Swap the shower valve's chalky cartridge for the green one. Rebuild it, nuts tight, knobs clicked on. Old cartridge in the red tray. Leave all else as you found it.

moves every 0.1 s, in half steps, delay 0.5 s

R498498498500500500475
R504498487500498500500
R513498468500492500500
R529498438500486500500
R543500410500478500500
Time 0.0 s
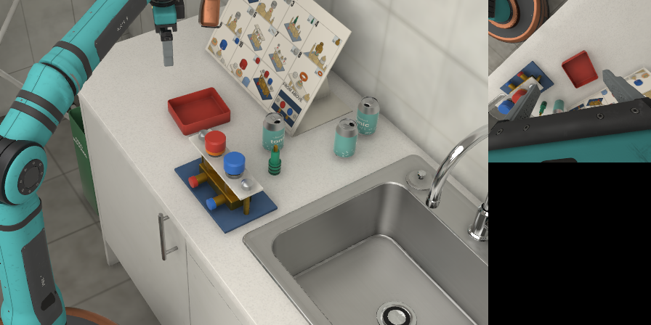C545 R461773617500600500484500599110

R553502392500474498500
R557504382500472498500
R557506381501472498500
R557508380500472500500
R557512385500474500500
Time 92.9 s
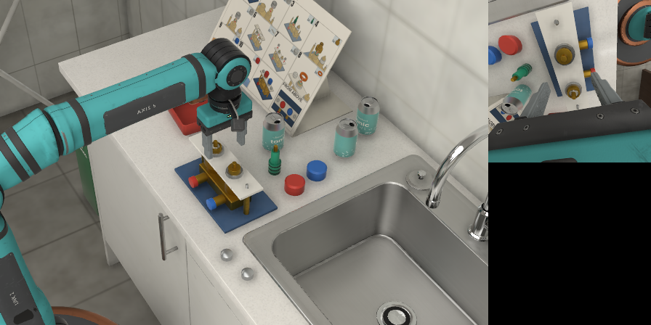C545 R495800563500600500416500447072

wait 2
R498506499
R498516499
R498532499
R498542499
R498542499
R498534499
R498522499
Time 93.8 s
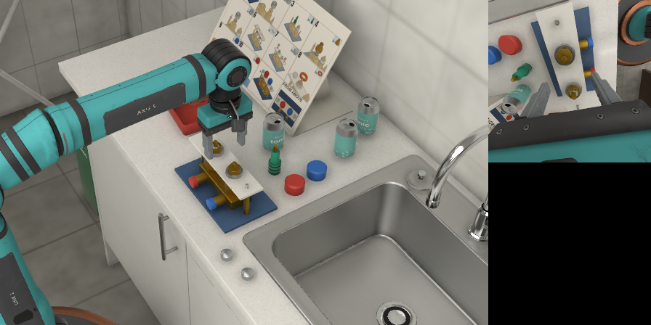C545 R495801563500600500416500446072

R498514499
hold
R498502499
hold
R498498499500500500473
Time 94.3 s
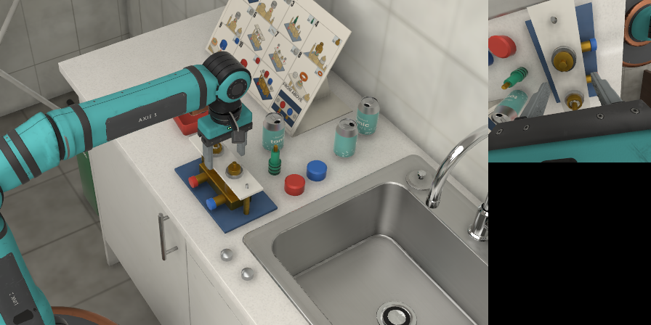C545 R495810563500600500416500446072

hold
hold
hold
hold
hold
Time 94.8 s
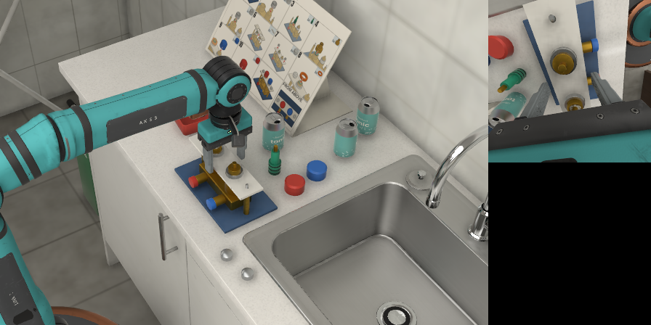C545 R495811563500600500416500446068

R498492499
R498486499
R498478499
R497470498
R497460498
R498452499
R498450499
R499456497
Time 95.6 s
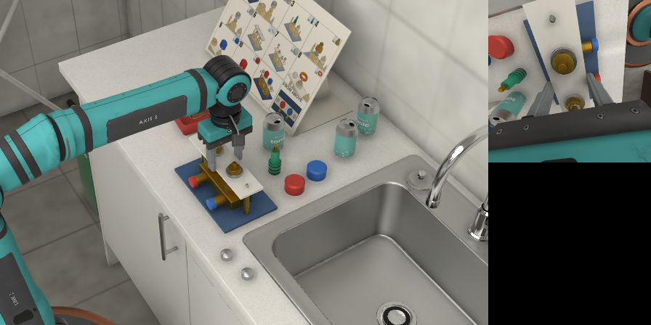C545 R495810563500600500416500446057

R499470497
hold
hold
hold
R481486514500528500500
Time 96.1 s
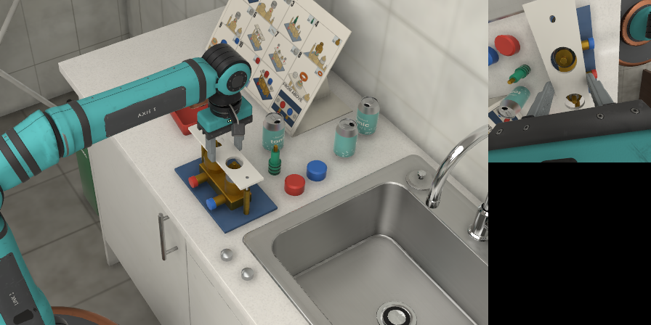C545 R495801563500600500416500446057

R465476532500556500500
R443476553500586500500
R432488564500598500500
R423502569500606500500
R422510572500610500500
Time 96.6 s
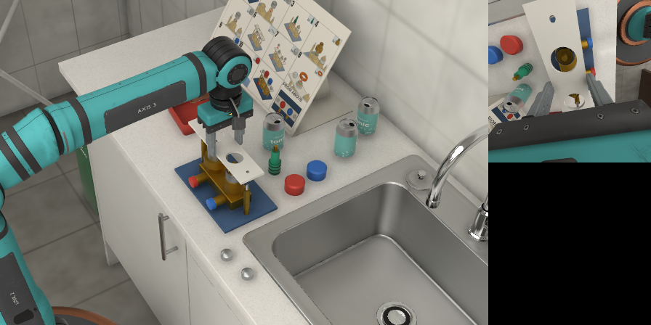C545 R495799563500600500414500449057

R422516573502610500500
R423522571502610500500
R425526571502610499500
R425534569502610499500
R427538568500610500500
